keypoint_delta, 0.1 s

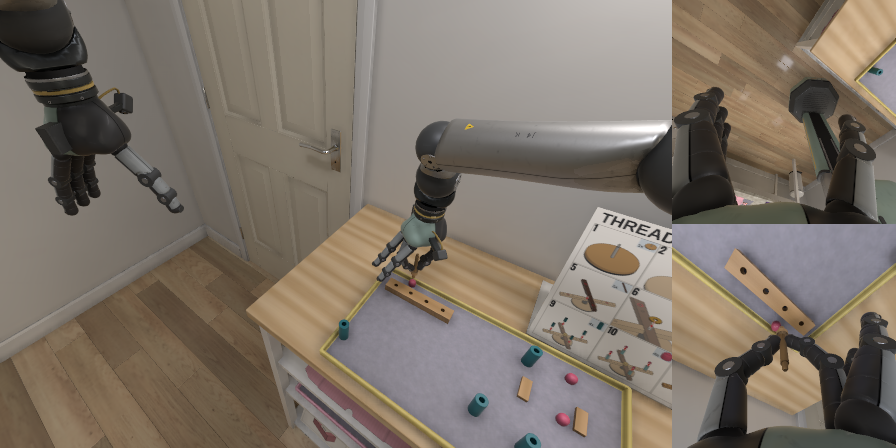R 183 509 468, -1 100 0, -98 -1 -18, 2, tips 0 -12 144, 23 88 140, 0 8 146, -23 86 142. L -316 259 369, 0 100 0, 99 0 -11, 126, tips 0 76 145, 23 -74 147, 0 -74 147, -23 -74 147. Base. Camera 613, 0 64 77, 100 0 0

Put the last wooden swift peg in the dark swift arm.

R553474491494501498503501498t500514493i500494503m500478488r500504498 L501500500 B500500500
